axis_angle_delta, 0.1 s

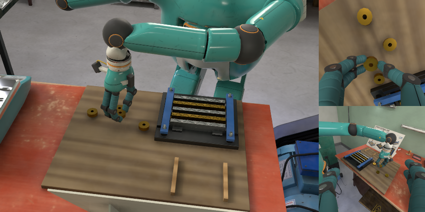R 247 -266 317, 63 71 -32, 78 -58 23, 126, tips 0 -75 146, 12 74 147, -12 74 147. L 535 -101 58, 0 -1 -100, -98 22 0, 20, tips 0 19 144, 12 -18 146, -12 -19 146. Base. Camera 1238 272 725, -73 -27 -63, -38 93 3

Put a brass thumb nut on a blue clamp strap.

right position: 0.0 0.0 0.0
left position: 0.0 0.7 2.9; rotation: 0.00 0.00 1.00 4.5; gripper: 0.5; thumb: 0.0 -0.8 -0.3; index: 0.0 0.7 -0.2; middle: 0.0 0.7 -0.2
base: 0.0 0.0 0.0
